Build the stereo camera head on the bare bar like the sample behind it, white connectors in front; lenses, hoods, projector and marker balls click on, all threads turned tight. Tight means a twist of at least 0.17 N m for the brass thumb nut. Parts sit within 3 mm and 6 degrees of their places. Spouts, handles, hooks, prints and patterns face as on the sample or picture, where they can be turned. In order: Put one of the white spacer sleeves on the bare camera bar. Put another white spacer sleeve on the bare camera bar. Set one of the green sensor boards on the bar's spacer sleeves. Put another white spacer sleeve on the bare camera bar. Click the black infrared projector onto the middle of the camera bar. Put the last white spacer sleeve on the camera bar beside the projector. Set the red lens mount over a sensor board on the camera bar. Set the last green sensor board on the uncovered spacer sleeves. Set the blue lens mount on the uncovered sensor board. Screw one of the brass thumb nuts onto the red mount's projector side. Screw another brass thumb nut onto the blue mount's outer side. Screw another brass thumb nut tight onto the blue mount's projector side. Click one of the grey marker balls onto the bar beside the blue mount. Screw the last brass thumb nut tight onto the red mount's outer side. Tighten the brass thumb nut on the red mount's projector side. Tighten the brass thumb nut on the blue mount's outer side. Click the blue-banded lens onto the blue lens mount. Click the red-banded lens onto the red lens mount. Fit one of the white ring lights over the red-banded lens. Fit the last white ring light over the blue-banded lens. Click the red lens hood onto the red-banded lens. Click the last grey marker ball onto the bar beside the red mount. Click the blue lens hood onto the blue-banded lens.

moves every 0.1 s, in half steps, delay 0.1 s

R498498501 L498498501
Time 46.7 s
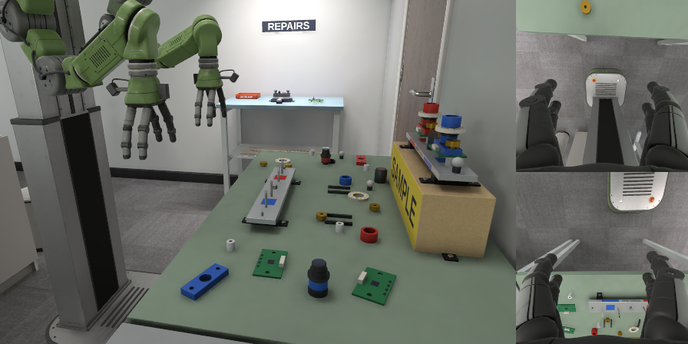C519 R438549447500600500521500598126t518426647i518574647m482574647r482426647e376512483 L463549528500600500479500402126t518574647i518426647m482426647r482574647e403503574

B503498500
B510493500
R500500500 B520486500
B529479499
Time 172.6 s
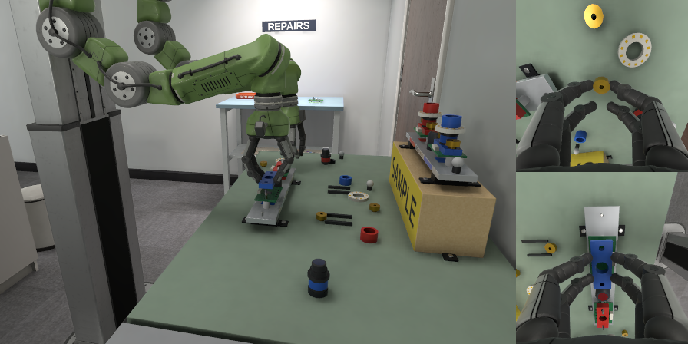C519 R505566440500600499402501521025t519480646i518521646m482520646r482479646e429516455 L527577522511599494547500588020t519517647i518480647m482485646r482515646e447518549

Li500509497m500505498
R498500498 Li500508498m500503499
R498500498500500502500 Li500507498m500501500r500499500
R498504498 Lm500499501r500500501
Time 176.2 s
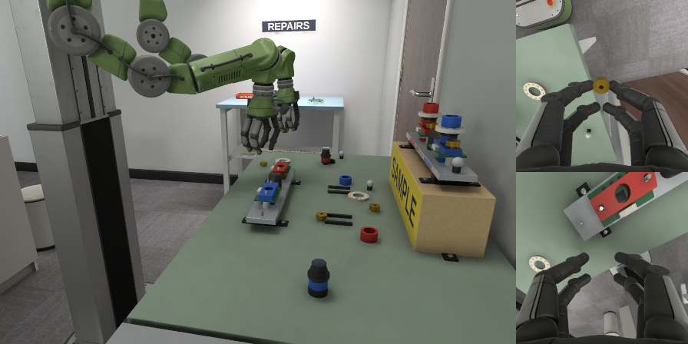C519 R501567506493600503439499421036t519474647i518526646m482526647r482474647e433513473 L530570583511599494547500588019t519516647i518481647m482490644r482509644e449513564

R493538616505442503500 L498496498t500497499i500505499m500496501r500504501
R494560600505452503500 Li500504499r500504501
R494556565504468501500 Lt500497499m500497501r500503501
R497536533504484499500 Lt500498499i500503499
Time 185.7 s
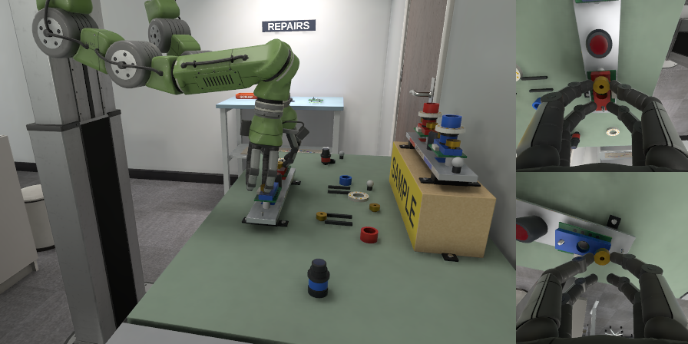C519 R499568432485599498510500400020t518483646i518518647m482515645r482485646e433505452 L513569477504599517405499530020t519517647i518481647m482485646r482515646e457511522

Rt500508497i500486495m500490497r500510497
Rt500509497i500485495m500491497r500509497 Lt500495499i500507498m500502500
Rt500508498i500487496m500496499r500504499 Lt500496499i500505498m500499500r500501500
R499498504500514500500t500505499i500490497m500502501r500498501 L500500502500514500500t500497499i500504499m500497501r500503501
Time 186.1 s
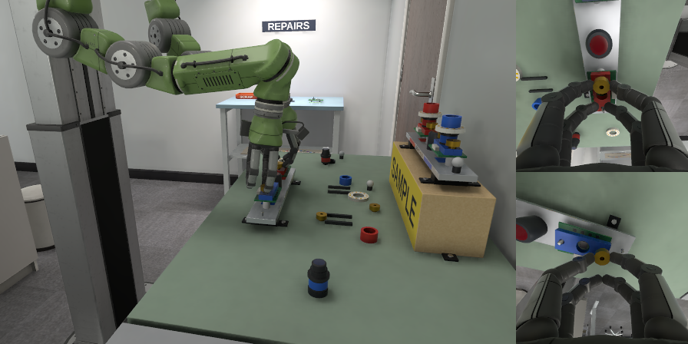C519 R499568432485599498510500400018t518484646i518518646m482507643r482493643e433505452 L513569477504599516405499530019t519516647i518481647m482488645r482511645e457511522

R498498509500540500500t500503499i500492498m500504502r500496502 L504500501500540500500t500498499i500503499
R500500510500570500500i500494498m500505502r500495502 L506500499498570500500m500497501r500503501
R503500514500596498500t500502499i500495498m500505501r500495501 L507500496496596501500
R505500515500612498500i500495499m500504501r500496501 L509500494496612501500i500503499
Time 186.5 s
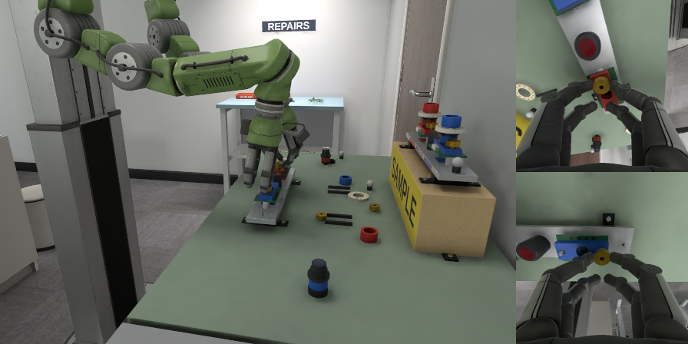C519 R499568434486599505463500407020t518483647i518518647m482512645r482488645e433508451 L515569476510599512429499570020t519517647i518480647m482485646r482515646e454512524

R507500515500616498500t500502500i500496499m500503501 L508500492498616500500
R509500512498618498500t500502499i500495498m500501500 L506500488498618502500i500505499m500501500r500499500
R510500510497618497500t500503499i500494498m500499500r500501500 L501500487499618504500t499497499m500502499r500498499
R513500505498618498500r500501500 L497500488498616502500i500506498
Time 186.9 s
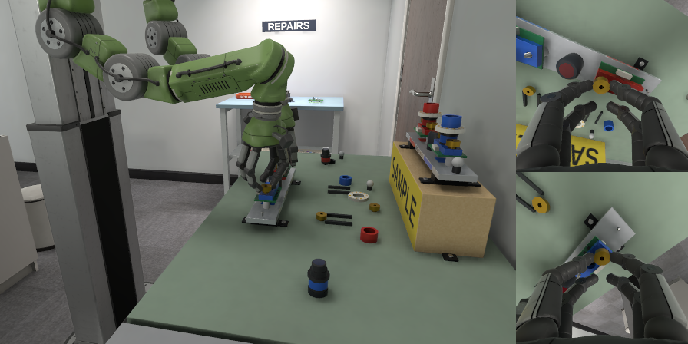C519 R501569436494599512409500458020t518482647i518518646m482514646r482486646e431512451 L517569474513599501497500600020t519517647i518480647m482485646r482515646e453513527

R513498503500618500500t500504499i499493498m500498499r500502499 L495500489500616500500
R514498499500618500500t500505499m500498499r500502499 L492500490500618500500t500497499
R513500495498618500500i499493498 L490498490500618500500t500496499m500501500
R511500493497616503500t501504499 L486498493500616500500i500508498m500502500r500498500
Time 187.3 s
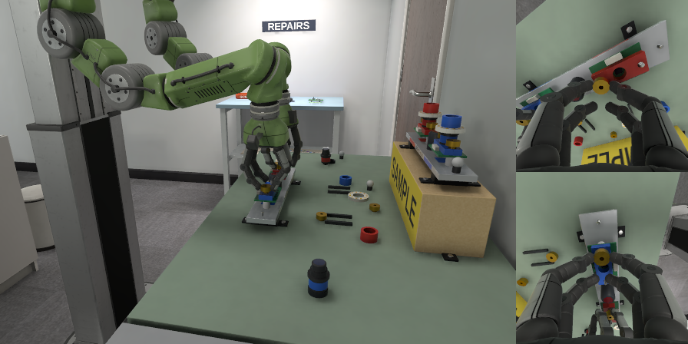C519 R505569436506599510414500551019t518483647i518518646m482512645r482488645e428518452 L515569470507599490580500559020t518516647i518480647m482486645r482513645e453512528

R508498492497618503500t501503499i499494499m500501501r500499501 L485500497500616500500
R506500488497618503500i499495499m500502501r500498501 L484500500500618500500i500507498r500499500
R503500487499618504500t500502499i499496499m500503501r500497501 L484498502500618500500i500505499m500499500r500501500
R501500485499618506500i499497499 L483498506500618500500t500497499m500498500r500502500
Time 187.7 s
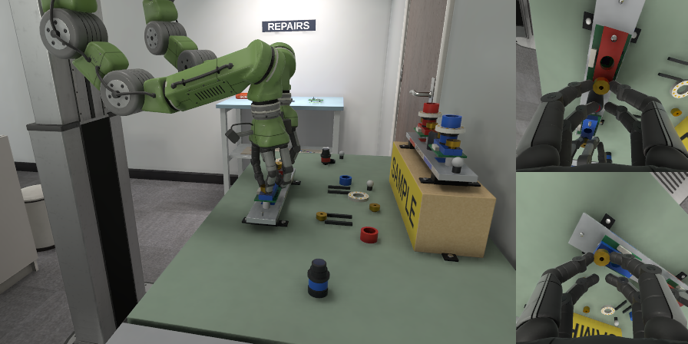C519 R507569433508600502483500599020t519482647i518518647m482513646r482487646e429520452 L512569469497599488597500478019t518516647i518481647m482488645r482512645e455509528

R496500484502618508500i499497499 L486498509500618500500i500504499m500497501r500503501
R495500485501618506500i499497499 L486500511500618500500t500498499
R491500488503618505500t500504499i499494499m500499500r500501500 L489500513500618500500i499503499e512472489
R487498489505616505500i499493498m500497499r500503499 L489498515500616500500m500499500r500501500e510472488
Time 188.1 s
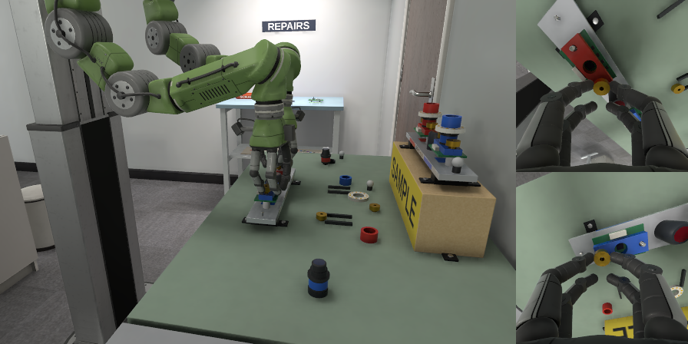C519 R506569430503600498564500577020t518482647i518518647m482514646r482486646e431520452 L509569471489599495546500411020t518517647i518481647m482485646r482515646e458505526

R484498491505618503500t500505498i499492498 L491500516500618500500t500497499e508474488
R481500496502616502500i499493498 L495500515500618500500t500495499i499504499m500501499r500498499e506476488
R479500499502616502500t500504499i499495498m500501500r500499500 L498498517500616500500t500494498i499507498m500504499r500496499e504476491
R480498502502616500500t500503499i499495498 L500498516500616500500t500493497i499508497m500505498r500495498e502476491
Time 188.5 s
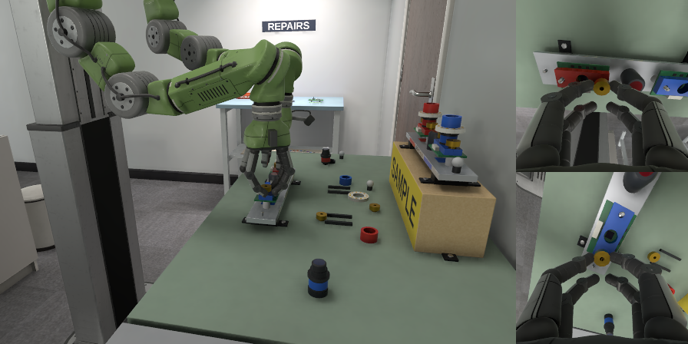C519 R503569428500600500599500512020t518483647i518518647m482512645r482488645e431521451 L509569474488599504473500404020t519517647i518481647m482485646r482514646e458501524

R481498506500618500500i499495498 L504500516500618500500t500494498i499507498m500503499r500497499
R484498510498606500500t500501499i499497499 L505500515500606500500t500497499i500504499m500500499r500499500
R488498511498586502500t500501500i500500501m500499500r500501500 L505498513500586500500t500501500i500501500m500497501r500502501
R492498508498558502500t500499500i500501500m500500499r500500499 L504500509500556500500t500501500i500499500m500496501r500504501
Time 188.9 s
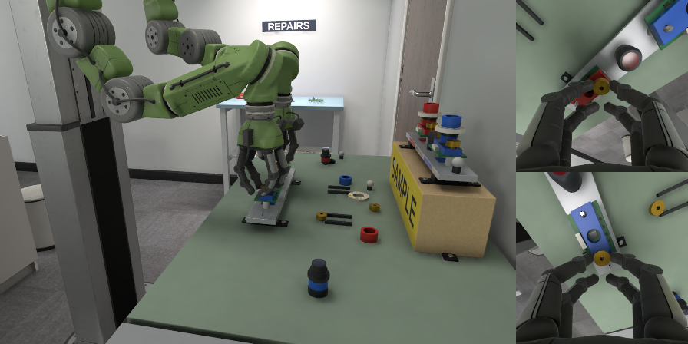C519 R500569429500600500577500437021t518482647i518519647m482513645r482487645e428524452 L510569477494599511412500453020t519517647i518481647m482488644r482511645e458496523

Rt500498500i500501500m500501500r500499500 L501500506500526500500t499502500i500499500m500496501r500504501
R498498502500506500500i500502499m500503500r500497500 Lt500502500i500498499m500496500r500504500
Rt500497500i500502500m500504501r500496501 Lt500503500i500497499m500496500r500504500
Ri500503500m500504500r500496500 Lt500504500i500496500m500496500r500504500
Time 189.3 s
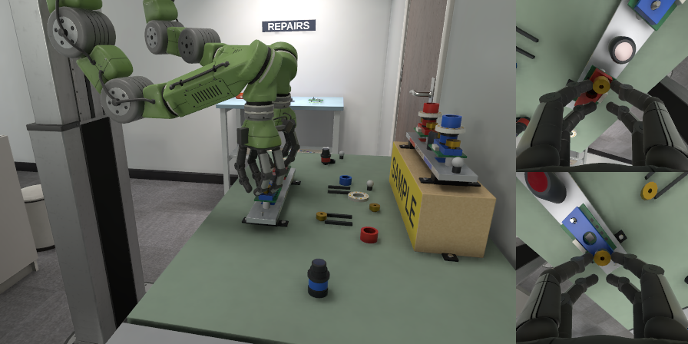C519 R499569430499600500564500423026t518479647i518522647m482515645r482485645e428524452 L511569478496599512405500469025t519520647i518478646m482483645r482516645e458496523

Rt500498500i500502500m500505501r500495501 Li500498501m500496501r500505501
R500498500500484498500i500501500m500505501r500495501 L498498500500486498500i500500501m500496501r500505501
R502498498500460498500m500504501r500496501 L494496499500460498500i500501500
R507496496500430500500i500499500m500503501r500497501 L489496498500430500500
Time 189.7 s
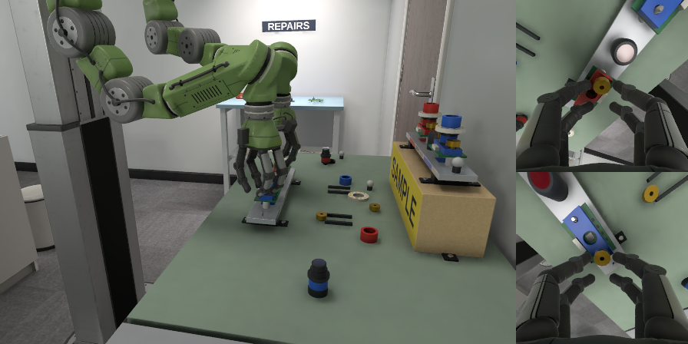C519 R500569429500600499571500429030t518478647i518523647m482520646r482480646e428524452 L511569477496599511407500462030t519523647i518476647m482479646r482521646e458496523

R511496495502404500500 L488498494500402500500
R515496495502388500500 L490498490500388500500
R516498498500384498500m500501500r500499500 L492498490500384500500
R515498505498382498500 L493498487498384500500
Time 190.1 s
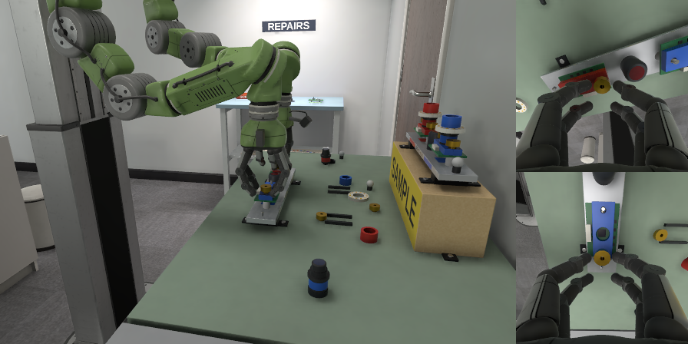C519 R503569428500600500600500493029t518478647i518523647m482522647r482478647e430522451 L508569475489599506456500410030t519523647i518477647m482478646r482522646e458499523

R514498507496384499500 L497498486498384500500
R513496511495384497500 L499498488500382500500
R511496514495384495500 L504498489500382500500
R507498515495382495500 L506498490500382500500
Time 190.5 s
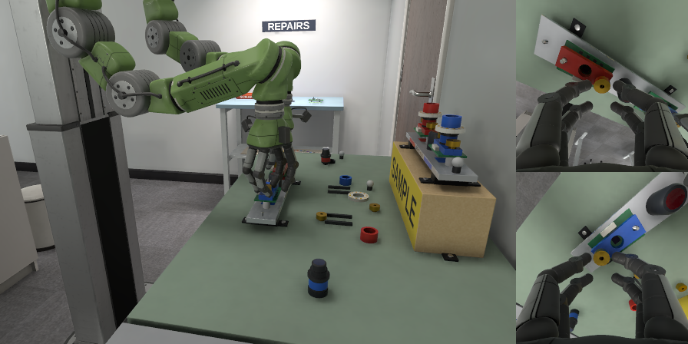C519 R506569429502600498570500571029t518478647i518522647m482522647r482478647e432520451 L508569472489599496539500408030t519523647i518477647m482478646r482522646e458504525

R504498518497384495500 L510498492500384500500
R500496518498384492500 L511498493500384500500
R496496517500384492500 L511498495500384500500
R493498516501384494500 L512498499500382500500
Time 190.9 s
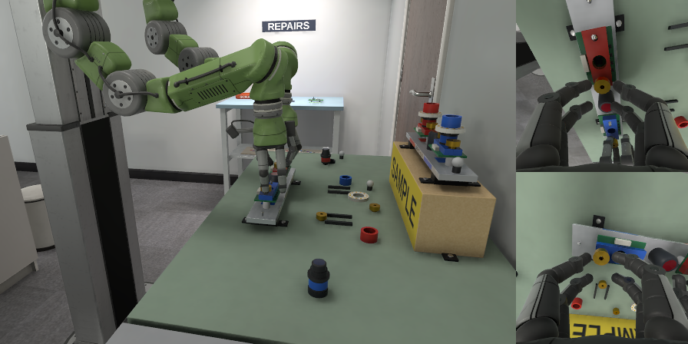C519 R507569433508600502481500598029t518478647i518522647m482522647r482477647e428520453 L511569469497599488598501480030t519523647i518477647m482478646r482522646e455510528

R491498514503384495500 L515498501500382498500
R489498515503382497500 L513500505500382498500
R486498511502384498500 L512500510500384500500
R484500510502384498500 L511500512498384500500
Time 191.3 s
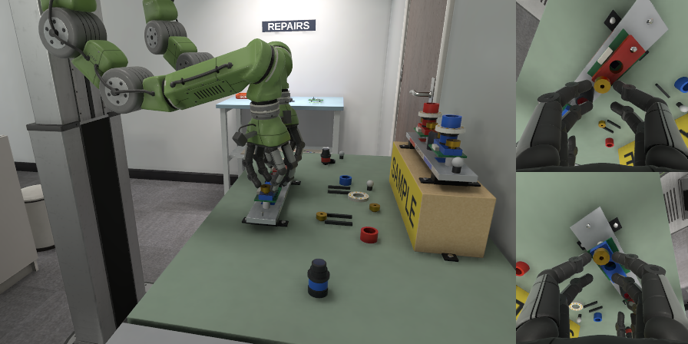C519 R505568436506599510413500550029t518478647i518522647m482522647r482477647e428518452 L515569470507599491579500562030t519523647i518477647m482478646r482522646e453513528

R483500506500382500500 L509498512498382500500
R484498502498382500500 L504498516500382500500
R484498500498384498500 L500500518500382500500
R483500498498384498500 L498500517500382500500
